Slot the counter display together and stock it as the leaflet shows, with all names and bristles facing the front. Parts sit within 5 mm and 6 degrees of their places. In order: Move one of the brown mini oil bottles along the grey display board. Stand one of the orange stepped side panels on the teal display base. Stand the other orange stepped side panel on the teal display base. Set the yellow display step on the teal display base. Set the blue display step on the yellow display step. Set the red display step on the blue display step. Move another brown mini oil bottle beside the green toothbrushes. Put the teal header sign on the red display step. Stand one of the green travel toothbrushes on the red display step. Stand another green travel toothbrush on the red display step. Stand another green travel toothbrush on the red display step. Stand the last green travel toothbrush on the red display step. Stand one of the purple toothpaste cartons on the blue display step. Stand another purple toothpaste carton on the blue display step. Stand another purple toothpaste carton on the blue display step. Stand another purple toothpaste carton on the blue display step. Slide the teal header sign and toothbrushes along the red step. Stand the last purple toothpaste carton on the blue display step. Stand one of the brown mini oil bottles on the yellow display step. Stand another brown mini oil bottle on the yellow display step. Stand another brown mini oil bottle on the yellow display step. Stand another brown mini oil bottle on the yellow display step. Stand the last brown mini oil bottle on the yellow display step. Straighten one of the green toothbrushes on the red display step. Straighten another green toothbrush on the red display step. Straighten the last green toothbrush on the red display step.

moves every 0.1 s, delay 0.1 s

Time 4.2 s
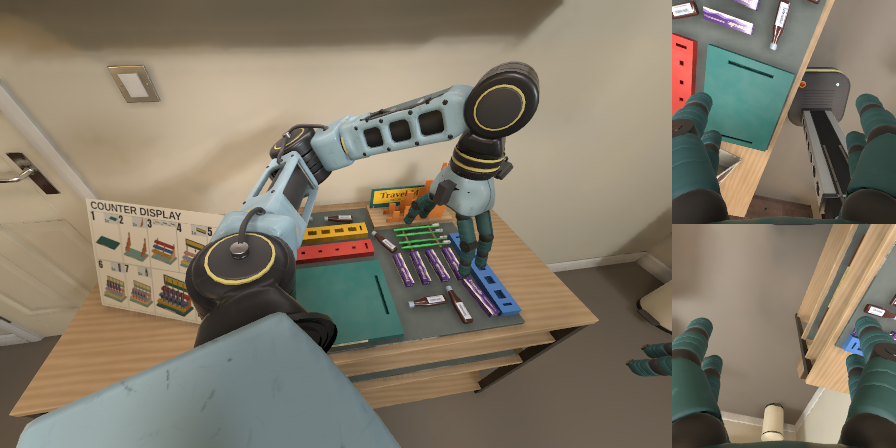C543 R596576258500600500456500590112t519434631i519566631m481566631r481434631e597553189 L545577322500600500544500410112t519566631i519434631m481434631r481566631e483555351 E563543

hold
hold
hold
hold
hold
L491502508500501500500t500490500i500510500m500510500r500490500e486497500
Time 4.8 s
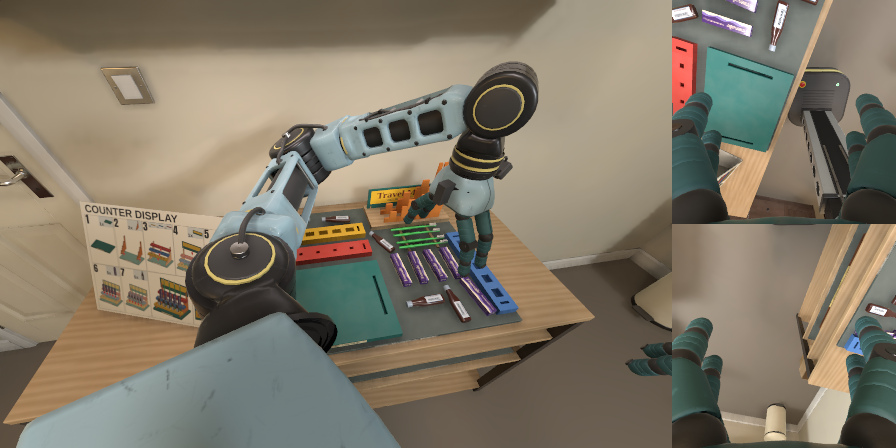C543 R596576258500600500456500590112t519434631i519566631m481566631r481434631e596553189 L545577322500600500544500410112t519566631i519434631m481434631r481566631e483556352 E563543

L483507519t500488500i500512500m500512500r500488500e471496500
L473514532500502500500t500489500i500512500m500511500r500488500e455497500
L468519539500502500500t500489500i500511500m500511500r500489500
L465524544501503500500t500489500i500511500m500511500r500489500
L464526545501503500500t500489500i500511500m500511500r500489500
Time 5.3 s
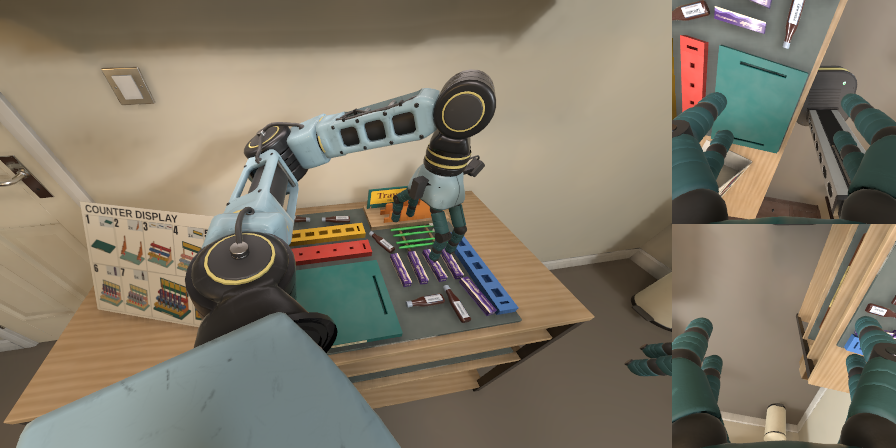C543 R596576258500600500456500590112t519434631i519566631m481566631r481434631e596553189 L538582332500600499542500409090t519553631i519447631m481446631r481553631e470555352 E563543

L464528545501503500500t500489500i500511500m500511500r500489500
L465528545501503500500t500489500i500511500m500511500r500489500
L465529545501503500500t500489500i500511500m500511500r500489500
L465529545501504500500t500488500i500511500m500511500r500489500
L465529545501504500500t500495500i500511500m500511500r500489500
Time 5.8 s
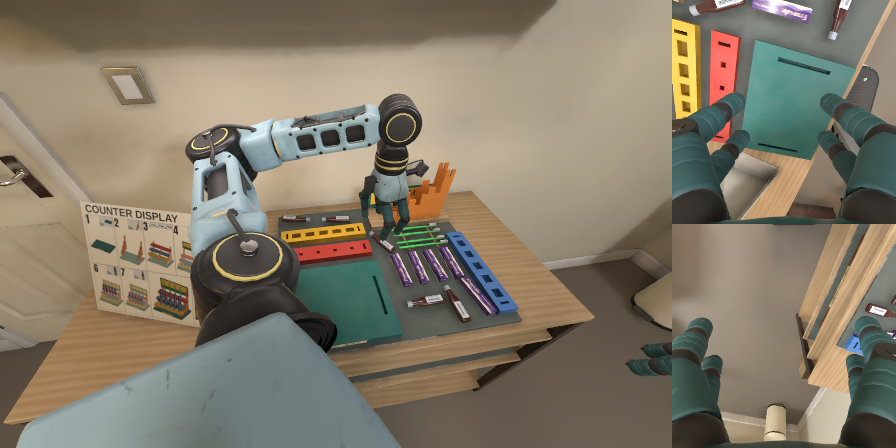C543 R596576258500600500456500590112t519434631i519566631m481566631r481434631e596553189 L523594352500600499538500407057t519535631i519462632m481462632r481538631e448553347 E563543

L465529545501504500500t500495500i500505500m500505500r500495500
L465529545501504500500t500499499
L465529545501504500500t500492498i500508498m500508498r500492498
L465528545501505500500t500499499i500502499m500502499r500498499
L464528545501506500500t500494499i500510498m500510498r500490498
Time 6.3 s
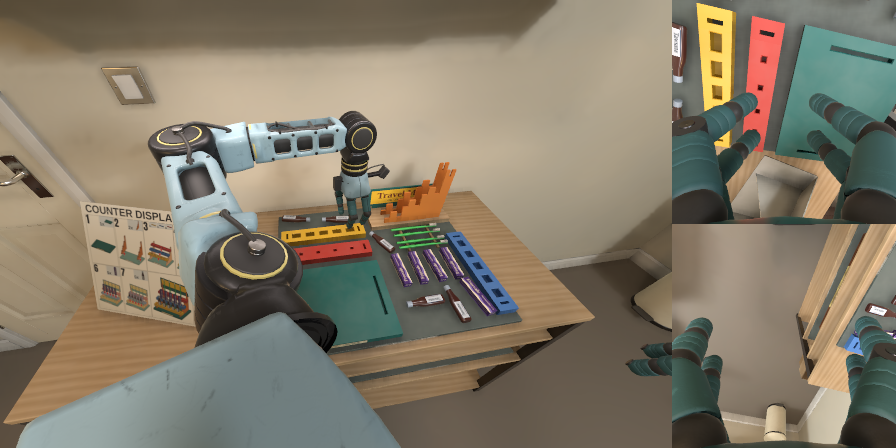C543 R596576258500600500456500590112t519434631i519566631m481566631r481434631e596553189 L509607372500600499532499405039t519527631i519472631m481471631r481528631e439550341 E563543

L463527545501506500500t500502501i500499500m500499500r500501500
L462527544501507500500
L462526544502508500500i500496501r500504501
L461525543502509500500m500498501
L459525541502510500500
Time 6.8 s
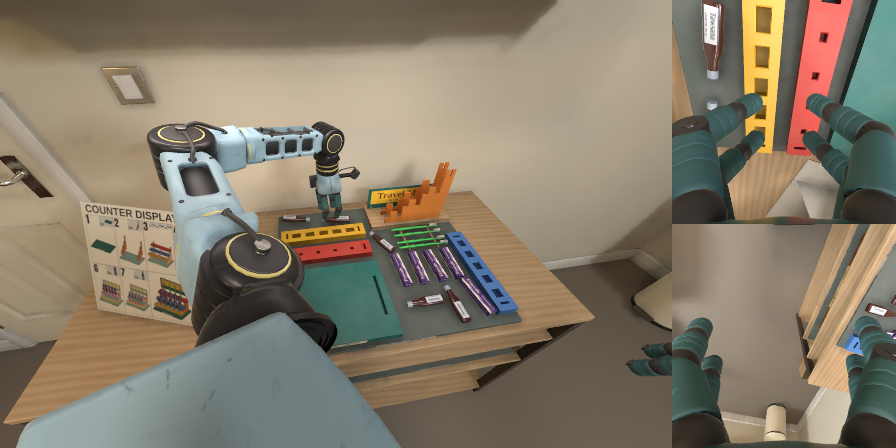C543 R596576258500600500456500590112t519434631i519566631m481566631r481434631e596553189 L493620393500600499523499403035t519526631i519475631m481474631r481526631e439550341 E563543

L457525539501511500500
L456525537501512500500
L455527535501513501500
L458529532501513501500
L463529529501512501500
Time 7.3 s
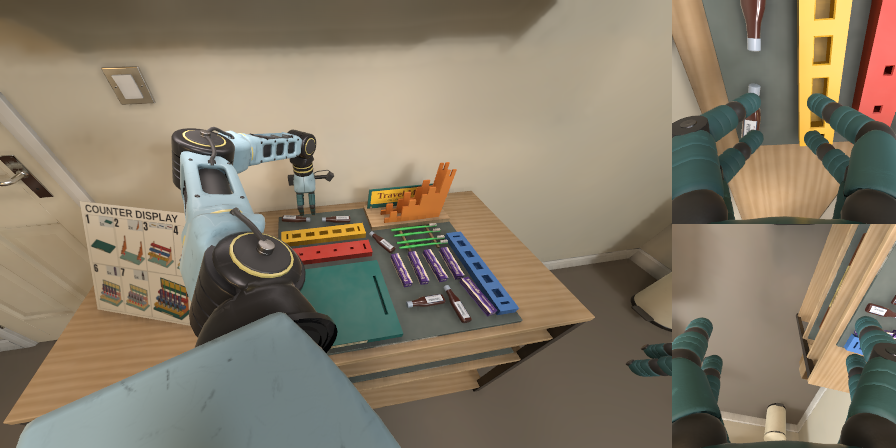C543 R596576258500600500456500590112t519434631i519566631m481566631r481434631e596553188 L474631410500600499506499400037t519526631i519473631m481473631r481527631e444553344 E563543

L471526523501510500500
L480521517502508500500
L490513510
L497506504
hold
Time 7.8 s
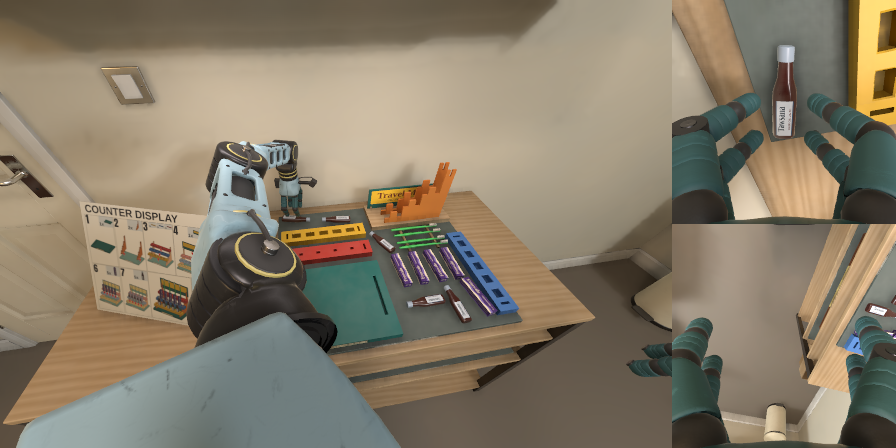C543 R596576258500600500456500590112t519434631i519566631m481566631r481434631e596553188 L462642421500600500492500400037t519526631i519473631m481473631r481527631e454561348 E563543

hold
hold
L501499498500500500500
hold
L501504497
L501512495500501500500
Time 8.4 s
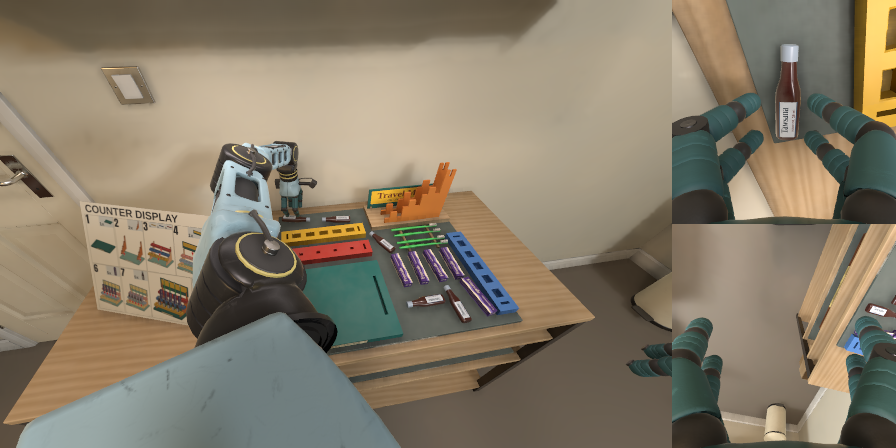C543 R596576258500600500456500590112t519434631i519566631m481566631r481434631e596553188 L462642421500600500491500400037t519526631i519473631m481473631r481527631e455562349 E563543

L501518494
L501518495
L501516497
L500515498
L500511498
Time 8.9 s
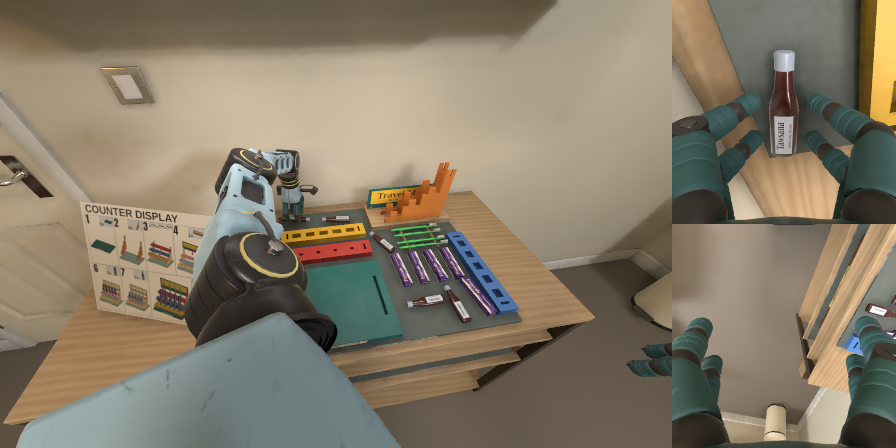C543 R596576258500600500456500590112t519434631i519566631m481566631r481434631e596553188 L463649420500600500491500400037t519526631i519473631m481473631r481527631e457565349 E563543

L500506498
hold
hold
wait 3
L499498497
hold
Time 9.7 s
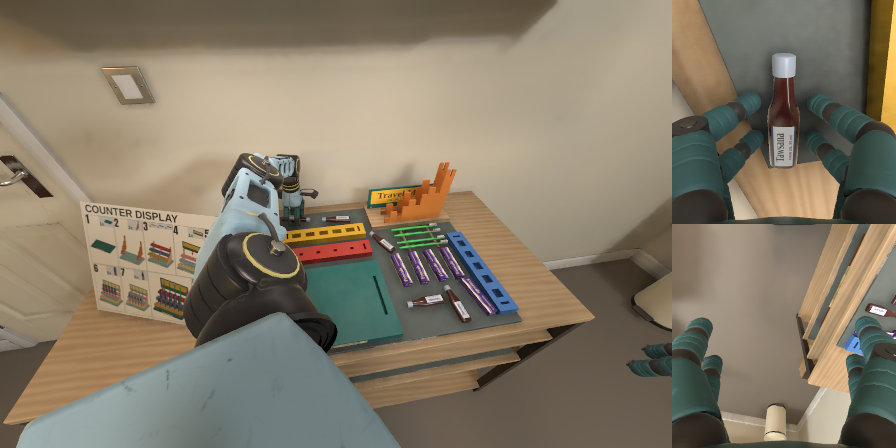C543 R596576258500600500456500590112t519434631i519566631m481566631r481434631e596553188 L463652420500600500491500400037t519526631i519473631m481473631r481527631e459567349 E563543

hold
L500498497
hold
hold
Lt500495500i500505500m500505500r500495500
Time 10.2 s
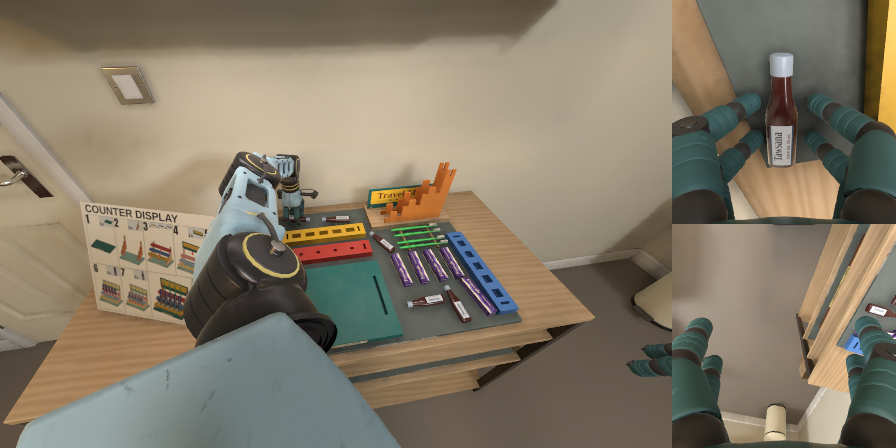C543 R596576258500600500456500590112t519434631i519566631m481566631r481434631e596553188 L463652420500600500490500400037t519526631i519473631m481473631r481527631e458566349 E563543

hold
Lt500495500i500505500m500506500r500495500
Lt500495500i500505500m500506500r500495500
Lt500495500i500505500m500505500r500495500
Lt500498499i500503499m500504499r500497499
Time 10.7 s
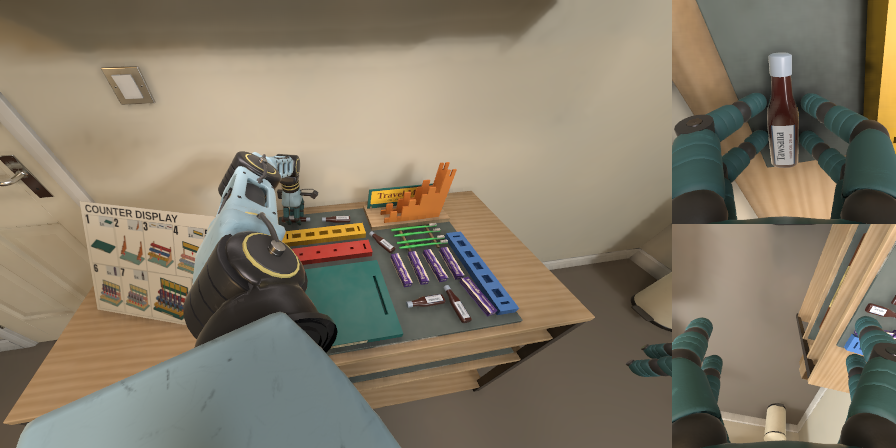C543 R596576258500600500456500590112t519434631i519566631m481566631r481434631e596553188 L463652420500600500491500400026t519521631i519479631m481479631r481522631e458566349 E563543

Lt500493497i500513495m500515494r500486495
Lt500490496i500518493m500520492r500481493
L500498498t500487495i500521491m500524490r500476490
L500490498t500484493i500525488m500528486r500470486
L501480497i500524488m500528486r500470485
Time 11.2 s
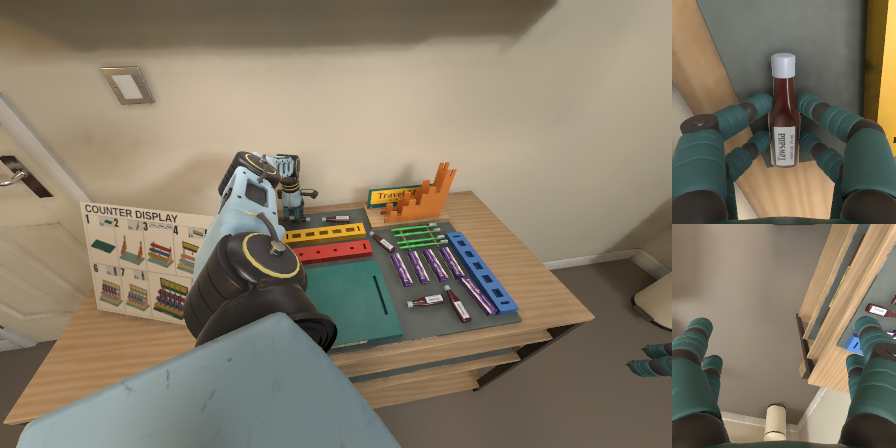C543 R596576258500600500456500590112t519434631i519566631m481566631r481434631e596553188 L463652419500600500491500400016t519516630i519484630m481482631r481520631e458566349 E563543

L509475488t500487494i500521490m500525488r500473487
L520475476t500492497i500515494m500519492r500480492
L533480464t500491497i500517493m500521491r500478491
L540485456t500488495i500520490m500525488r500475488e471480487
L545490452t500485494i500524488m500528486r500471486e477487488
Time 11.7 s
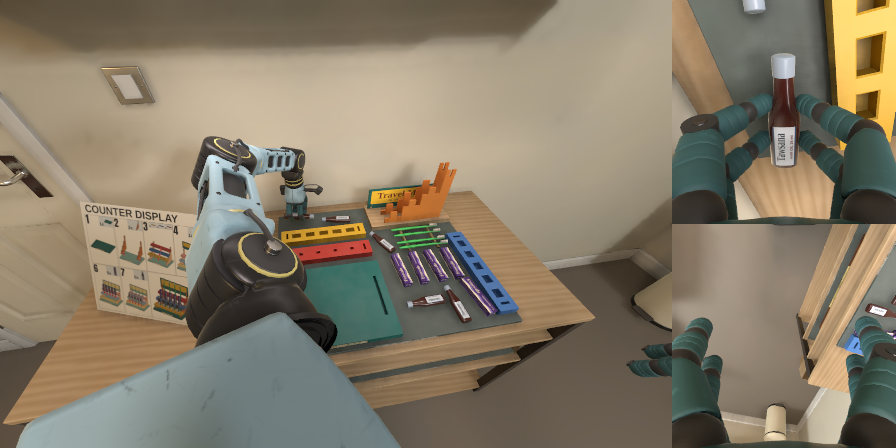C543 R596576258500600500456500590112t519434631i519566631m481566631r481434631e596553188 L468643413499600500491500400016t519516629i519484630m481481631r481520631e448557346 E563543

L546493451499499499500t500484493i500525487m500529485r500470485
L547495451499498499500
L546497450i500524488
L547498450499498499500t500485494
L547499450
